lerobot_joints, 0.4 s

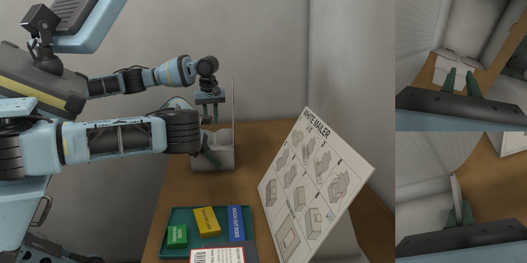R joints 119 1 -100 87 50 -93 111, 575 28 29, 58 -22 -78, -36 -93 -1, 8. L joints 118 33 -76 71 82 -100 -66, 633 251 99, -1 1 -100, -98 22 1, 25. Torso joints 318. Base. Camera 271 -930 497, 24 91 -33, 96 -28 -9
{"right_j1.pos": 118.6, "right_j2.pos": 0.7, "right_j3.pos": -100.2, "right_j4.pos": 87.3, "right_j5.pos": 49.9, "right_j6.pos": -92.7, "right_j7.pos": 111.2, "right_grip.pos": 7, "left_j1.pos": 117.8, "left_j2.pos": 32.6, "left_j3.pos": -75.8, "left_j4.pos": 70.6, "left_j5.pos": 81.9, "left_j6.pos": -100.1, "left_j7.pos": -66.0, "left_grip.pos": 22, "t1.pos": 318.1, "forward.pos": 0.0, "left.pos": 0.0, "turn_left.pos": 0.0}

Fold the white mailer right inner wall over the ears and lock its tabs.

{"right_j1.pos": 119.2, "right_j2.pos": 5.8, "right_j3.pos": -102.1, "right_j4.pos": 94.7, "right_j5.pos": 48.4, "right_j6.pos": -92.7, "right_j7.pos": 113.0, "right_grip.pos": 0, "left_j1.pos": 115.9, "left_j2.pos": 35.4, "left_j3.pos": -74.6, "left_j4.pos": 74.6, "left_j5.pos": 81.3, "left_j6.pos": -100.1, "left_j7.pos": -47.6, "left_grip.pos": 0, "t1.pos": 319.2, "forward.pos": 0.1, "left.pos": 0.1, "turn_left.pos": 0.0}
